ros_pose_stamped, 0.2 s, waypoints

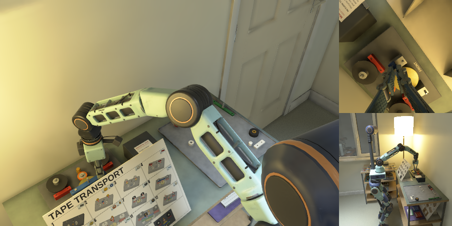R 624 170 100, 1 1 -100, -92 38 -1, 8. Base. Camera -60 420 1056, 55 -46 -70, -65 -76 0
pose: {position: {x: 0.6236, y: 0.1704, z: 0.0998}, orientation: {x: -0.555, y: 0.832, z: 0.000, w: 0.006}}
gripper: {position: 0.0078}
base: {forward: 0.0000, left: 0.0000, turn_left: 0.000}

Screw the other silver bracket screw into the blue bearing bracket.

pose: {position: {x: 0.6235, y: 0.1706, z: 0.0988}, orientation: {x: -0.345, y: 0.939, z: 0.001, w: 0.003}}
gripper: {position: 0.0000}
